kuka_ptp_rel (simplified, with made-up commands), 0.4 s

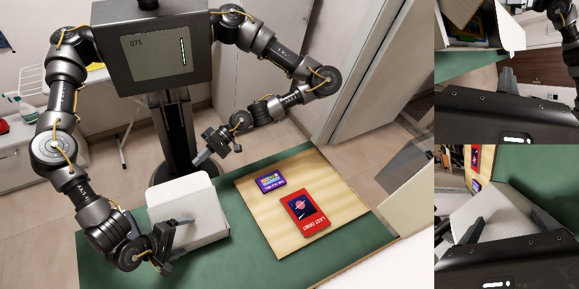R joints 82 11 -118 48 -29 55 -71, 622 -42 958, -23 73 -65, 59 -42 -69, 100. L joints 68 47 -112 132 9 -25 -57, 408 43 1034, 36 -85 -38, -27 -48 83, 0. Torso joints 837. Base. Camera 896 -3 1755, -59 15 -79, 26 96 -2

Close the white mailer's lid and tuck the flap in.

R: PTP_REL {A1 0.22, A2 0.61, A3 0.43, A4 1.31, A5 -0.23, A6 -0.84, A7 -0.06}
L: PTP_REL {A1 23.57, A2 -25.13, A3 -6.49, A4 -1.12, A5 -27.79, A6 -23.86, A7 42.03}
SET_base({forward 0.1, left 0.0, turn_left -0.05})
